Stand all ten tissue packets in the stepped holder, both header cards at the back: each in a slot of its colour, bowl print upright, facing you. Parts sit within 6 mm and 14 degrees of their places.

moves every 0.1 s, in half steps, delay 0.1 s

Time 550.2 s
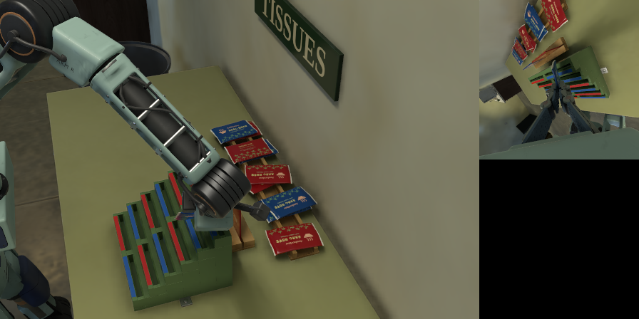C538 R479686445487580559499559419003e422579435

R462486503468520505500
R462488503466520507500
R462490503466520507500
R464496503468520505500
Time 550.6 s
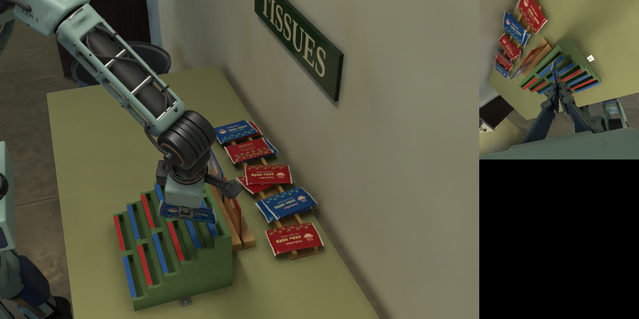C538 R471683446492592539484537409003e410567446

R464504503470520505500
R464514503474526503500
R466522503480532500500
R468526503484534498500
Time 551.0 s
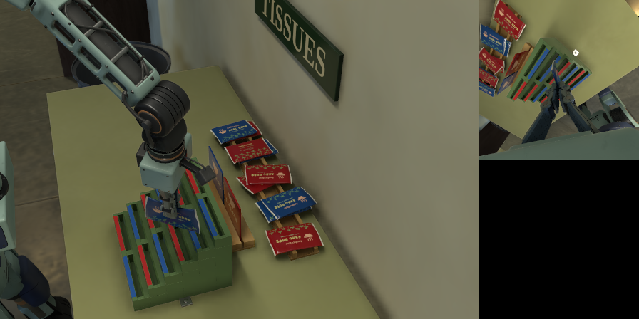C538 R463685446497598521465519408003e399562453

R470528503486534498500
R470528503486536498500
R468530505486536498500
R468532505486536496500
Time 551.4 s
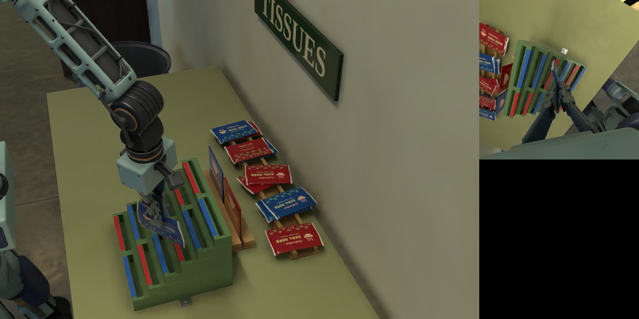C538 R456692447503599511441511420003e394559456

R470532503484536496500
R470532503484536498500
R470532503486536498500
R470532503486536496500
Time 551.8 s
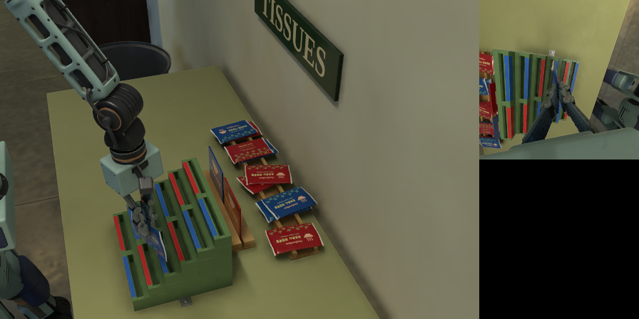C538 R449699447507600498422504438003e392559460

R470530503486536496500
R470530503486534498500
R472528503488530498500
R480526502490524498500
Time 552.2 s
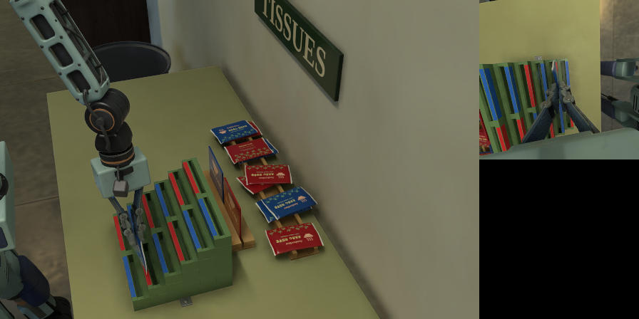C538 R443705448507599486409501459003e393561469

R482524500492520498500
R490522500496512500500
R494518500498506500500
hold
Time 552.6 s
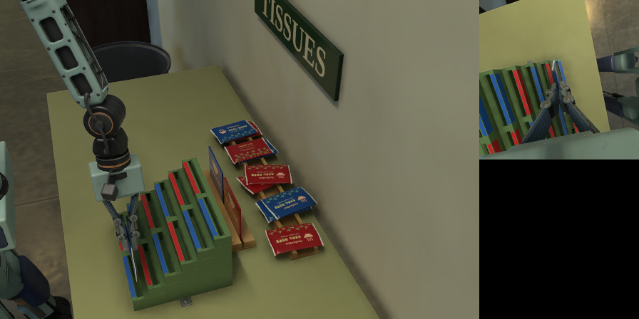C538 R440710448506598482405500468003e397563475

hold
R500500500
hold
hold
